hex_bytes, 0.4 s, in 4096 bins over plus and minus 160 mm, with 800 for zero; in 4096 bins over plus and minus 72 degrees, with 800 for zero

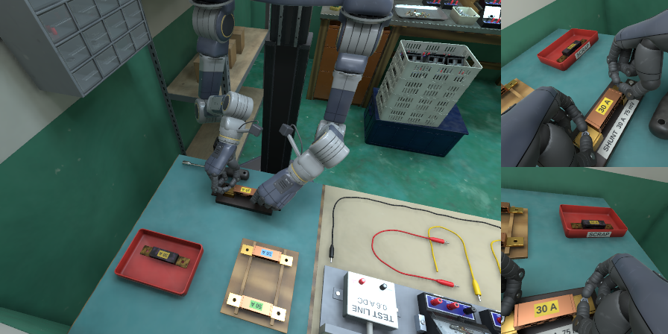R -64 595 415, 24 93 -29, -76 -1 -65, 0, tips 18 36 106, 19 56 109, 6 43 65, -10 41 58, -21 40 53. L 30 594 390, -24 93 28, 76 0 65, 0, tips 18 -35 107, 19 -55 108, 6 -44 64, -10 -41 58, -22 -41 52. Base. Camera 633, 0 77 64, 100 0 0

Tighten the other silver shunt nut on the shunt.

8097F480B8CB7F962AFFF7FC79C8247ED87E83B8008008158017F380C7FB7F38098047FE8058B8804618FCD7FB8648297EF7928358007F880380180180E800800800800800800
